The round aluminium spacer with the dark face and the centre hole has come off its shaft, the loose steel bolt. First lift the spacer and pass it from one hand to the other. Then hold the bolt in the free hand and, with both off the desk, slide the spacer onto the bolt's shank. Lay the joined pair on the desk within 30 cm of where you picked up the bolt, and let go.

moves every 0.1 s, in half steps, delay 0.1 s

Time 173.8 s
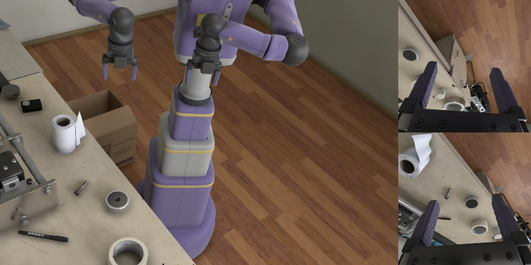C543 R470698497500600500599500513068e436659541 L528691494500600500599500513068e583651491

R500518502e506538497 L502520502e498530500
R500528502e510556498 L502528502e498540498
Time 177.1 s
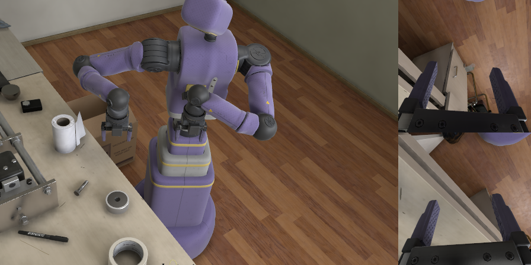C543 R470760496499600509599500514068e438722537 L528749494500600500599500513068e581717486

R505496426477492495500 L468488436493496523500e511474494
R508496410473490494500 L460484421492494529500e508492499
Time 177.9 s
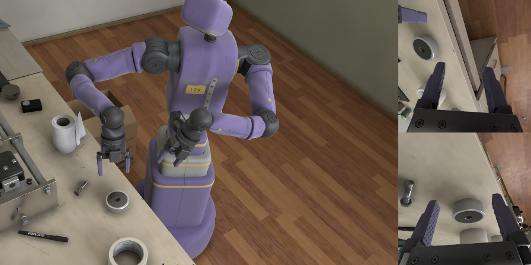C543 R473759457509596472596499528068e438716517 L510743459459591490588542520048e580713485

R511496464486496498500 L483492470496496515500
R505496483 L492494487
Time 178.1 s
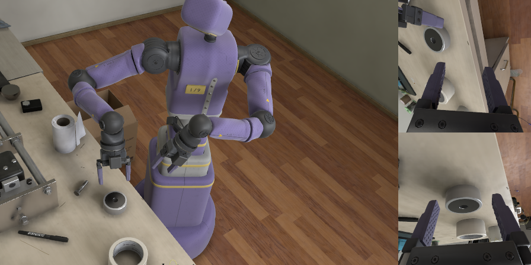C543 R475758450512593465595499531068e440720514 L506742453452587487584550521048e578713485

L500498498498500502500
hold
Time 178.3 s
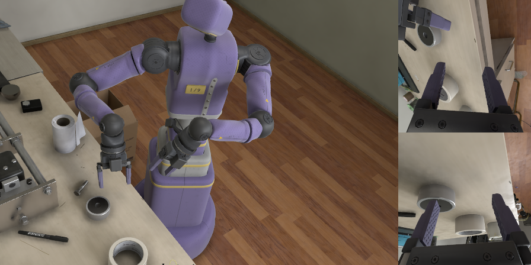C543 R475758447512592463595500532068e441722513 L505741451450585486583552522048e577713485

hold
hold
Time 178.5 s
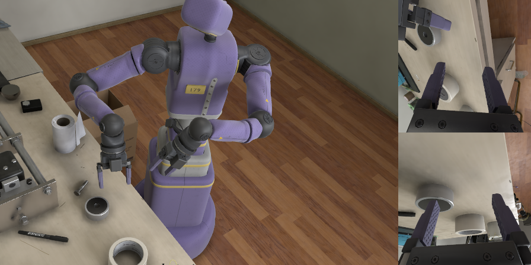C543 R475758447512592463595500532068e441722513 L505741451449585486582553521048e577714485

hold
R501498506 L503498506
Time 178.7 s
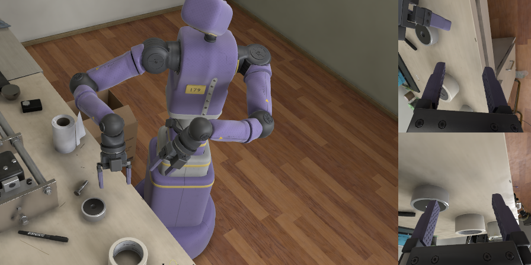C543 R475758447512592462595500532068e441722513 L505741451449585486582553521048e577714485

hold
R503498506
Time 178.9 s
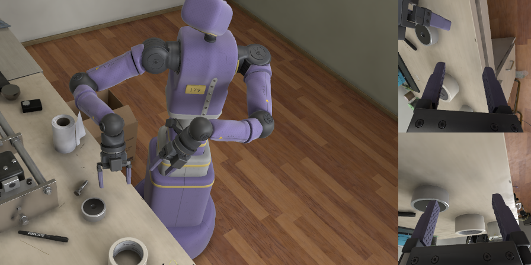C543 R475758448512592463595500532068e441721513 L505741451449585486582553521048e577714485

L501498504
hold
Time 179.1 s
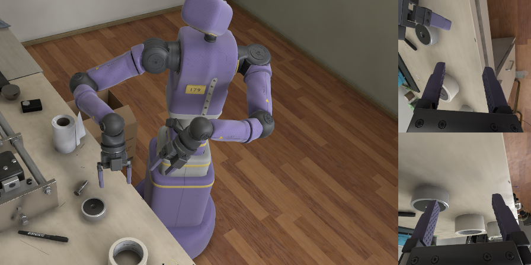C543 R476758448512592463595500532068e441721514 L505741451449585486582553521048e577714485

hold
R492498499 L500498502499500504500
R483498493502500500500 L498498500499500508500
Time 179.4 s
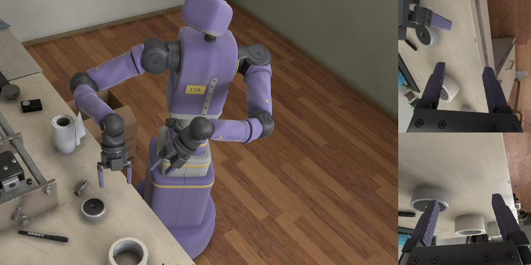C543 R476758448512592463595500532068e441721514 L505741451449585486582553521048e577714485

R470498486504502501500 L493496497498498514500
R457500480504502501500 L489496494497498521500
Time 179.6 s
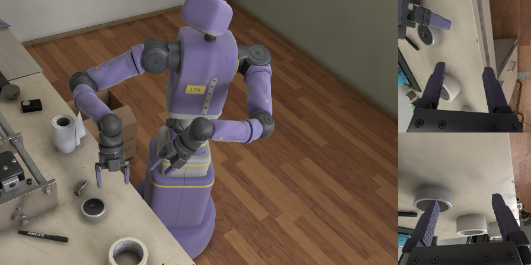C543 R474758447512592463595500532068e441721513 L505741451447583486581555521048e578714485

R452500477506502501500 L487496494497498523500
R454498477507502503500 L489496494497498521500
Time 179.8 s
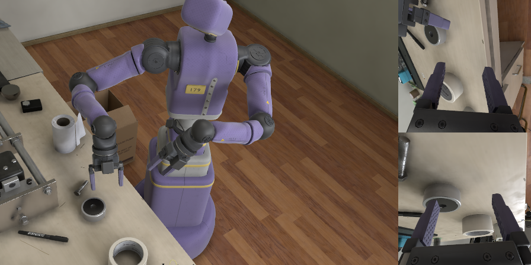C543 R469758444512593465595500531068e441720512 L503741450441579484576561521048e578716486

R465498483 L493496495498500516500
R478498491 L496496499500500510500
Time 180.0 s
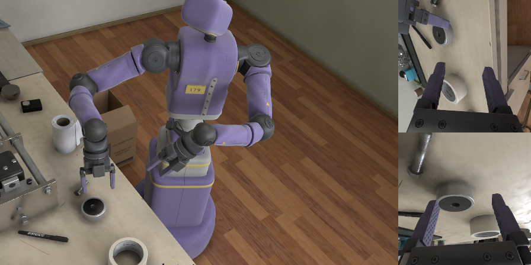C543 R465758442511594467595499531068e442720510 L502741449436575484572566521048e579719487

R491498497500500502500
R498498502 L501498504498500502500
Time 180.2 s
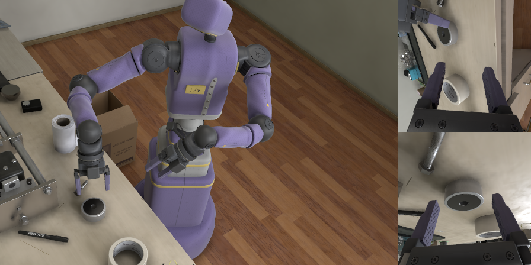C543 R461758440511594468595500530068e442720510 L501740448432571483568570521048e579720487

hold
hold
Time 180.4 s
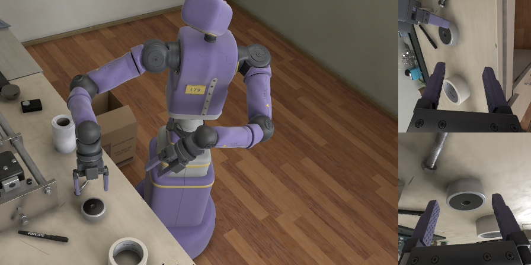C543 R460758440510594468595500531068e442720509 L501740448431570483567571521048e579720487

R502504500
R503514495
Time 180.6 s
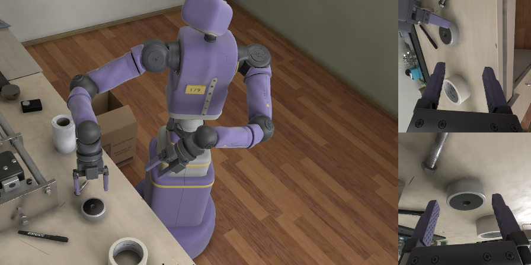C543 R460758440510594468595500530068e442720509 L501740448431570483567571521048e579720487

R506524489
R508530485
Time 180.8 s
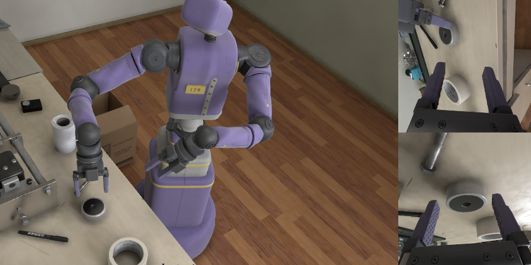C543 R460760439510594468595500530068e443721509 L501740448431570483567571521048e579720487

R507530481
R509524478
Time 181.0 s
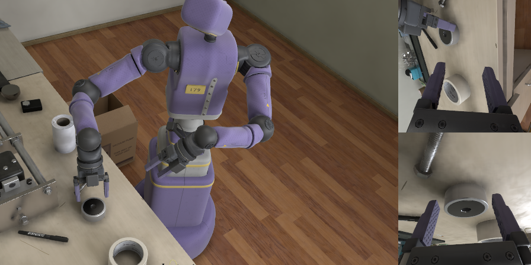C543 R461764437510594468595500530068e445724507 L501740448431570483567571521048e579720487

R509516480
R508508485
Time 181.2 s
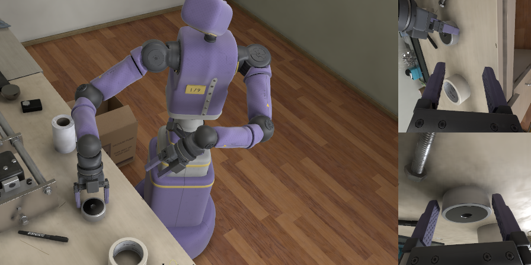C543 R461766434510594468595500530068e448726505 L501740448431570483567571521048e579720487

R506502489
R505500493
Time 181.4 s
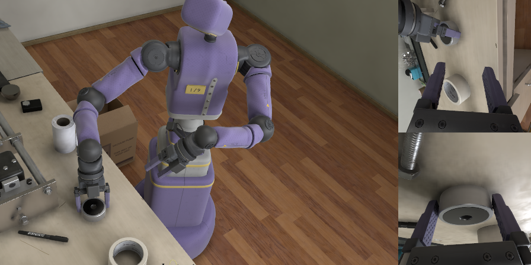C543 R462768432510594468595500530068e449726503 L501740448431570483567571521048e579720487

hold
hold
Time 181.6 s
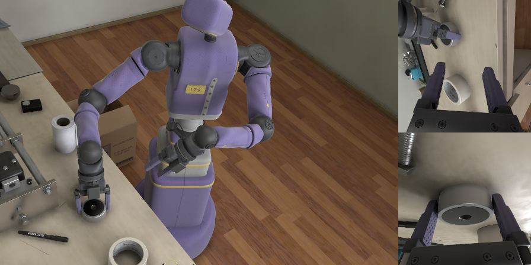C543 R463768430510594468595500530068e450727502 L501740448431570483567571521048e579720487

R502498502500500500460
R502498502500500500490
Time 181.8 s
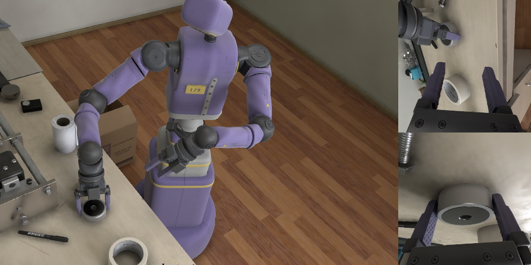C543 R463768430510594468595500530068e450727501 L501740448431570483567571521048e579720487

R501498504500500500490
R501498504500500500490
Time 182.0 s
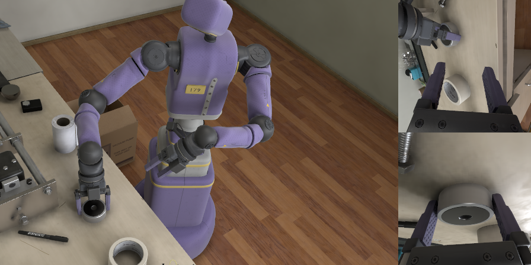C543 R463768430510594468595500530068e451727501 L501740448431570483567571521048e579720487

hold
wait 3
R501488504 L500496502500500502500
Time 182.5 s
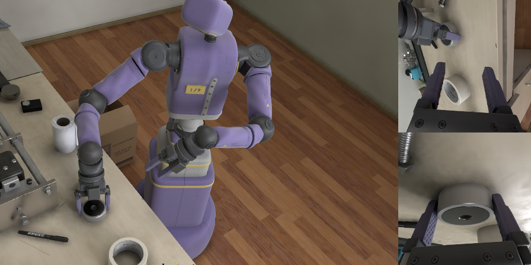C543 R463768430510594468595500531067e450727501 L501740448431570483567571521048e579720487

R503478504500502498500 L498496500499500508500
R509464509501504496500 L496496501498498514500
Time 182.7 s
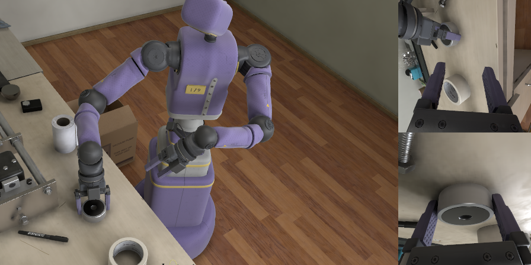C543 R463767430510594469595500530067e450726501 L501740448431570483567571521048e579720487

R517452518505506493500 L496494499497498521500
R526448526510508486500 L493492497496498527500
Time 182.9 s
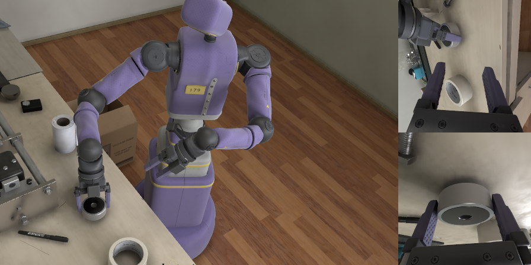C543 R463765430511594469596499529067e450725501 L500740448428567483564574521048e580722488

R538448535513512480500 L491492495496498529500
R547450539517516477500 L489492494496498529500
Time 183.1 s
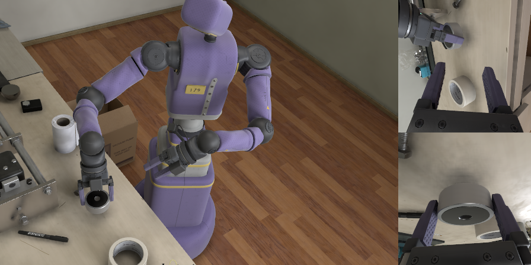C543 R465760432513595471596495527067e449724501 L499739447423561481557579520048e580725490

R549452543518518475500 L487492494498498527500
R549454543516516475500 L485494494497498521500
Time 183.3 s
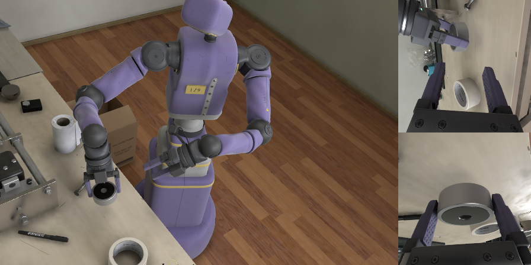C543 R470754436519595475597486521067e448723501 L498739446416551480548586520048e580728491

R545458540515514478500 L481496495498498514500
R533468529512510484500 L483498496499500508500
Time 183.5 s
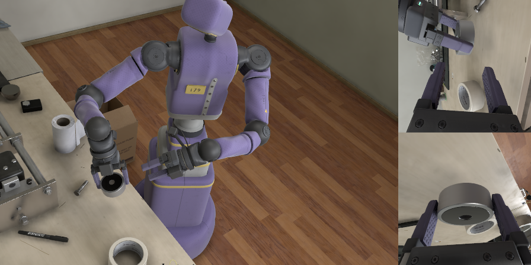C543 R476748442528594481596474511067e448723502 L496738445411541479538591519048e579730492

R523478519508506489500 L488500498499500504500
R514488512 L494498501
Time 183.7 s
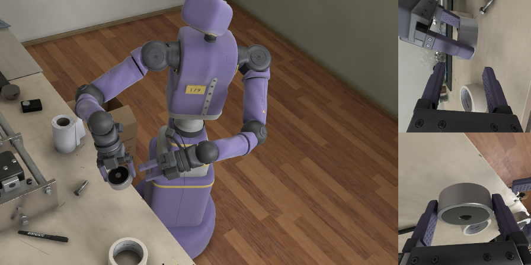C543 R480745445533593484594467506067e448723502 L494738444410538479535592519048e576730492

hold
hold
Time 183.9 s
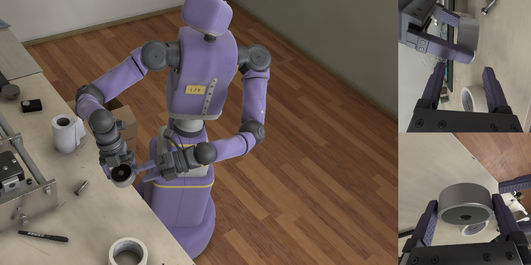C543 R481744446535592485594465504067e448723502 L493738443410537479534592519048e575730492

hold
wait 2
R502496502
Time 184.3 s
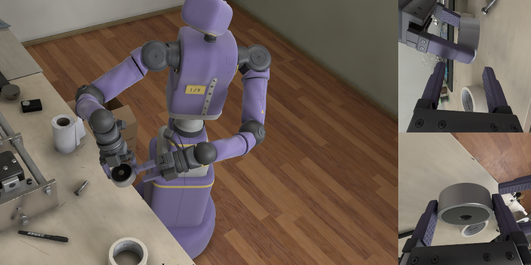C543 R481744446536592485593465504067e448723502 L493738443410538479534592519048e576730492

hold
hold
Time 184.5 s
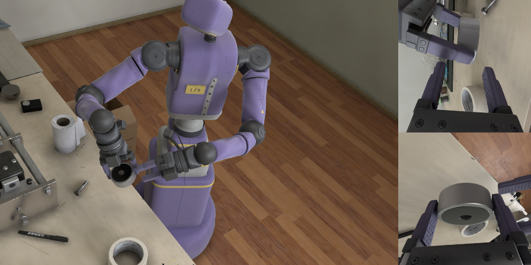C543 R481744446536592485593465504067e448723501 L493738443410538479534592519048e576730492

hold
L496500503
L492502499
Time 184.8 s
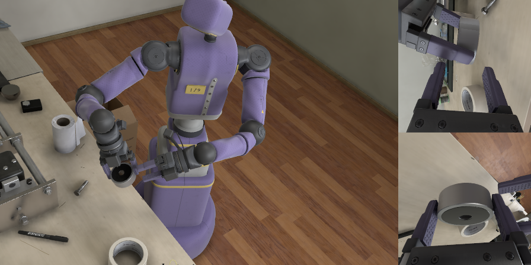C543 R481744446536592485593465504067e448723501 L493738443410538479534592519048e576730492

L486504498
L479508497
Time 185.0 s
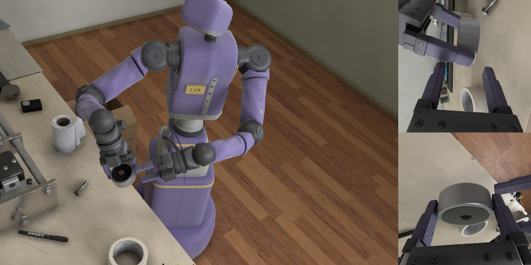C543 R481744446536592485593465504067e448723501 L491739443410537479534592519048e574730492

L475510496
L477508495
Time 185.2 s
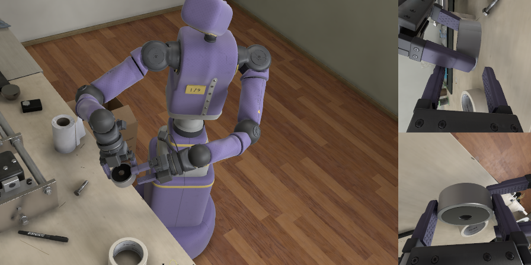C543 R481744446536592485593465504067e448723501 L489740442410537479534592519048e571730492

L484504498
L492502499500498500500
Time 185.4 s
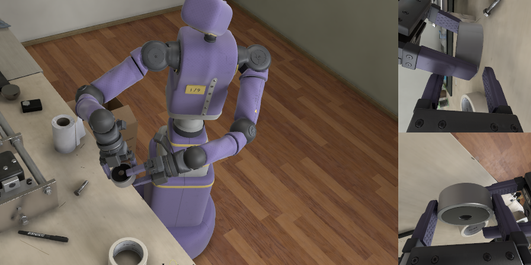C543 R481744446536592485593465504067e448723501 L485741441410538479534592519048e568729492

hold
L501498504
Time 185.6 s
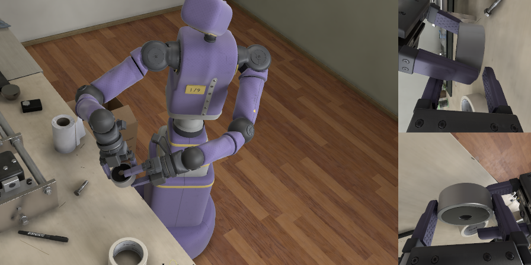C543 R481744446536592485593465504067e448723501 L484742441410538478534592519048e566729492

L503498506500500500460
L503498506500500500460
L503496504500500500460
